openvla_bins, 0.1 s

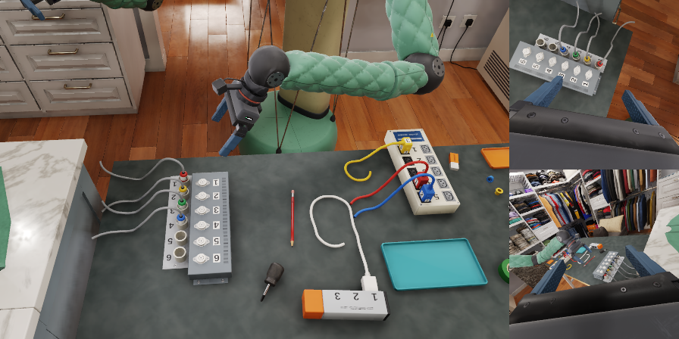R -438 -385 878, 68 63 -38, -74 59 -33, 110. L -82 -87 928, -54 62 57, -21 -75 62, 110. Camera 855, 1 -64 -77

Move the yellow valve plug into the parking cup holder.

done
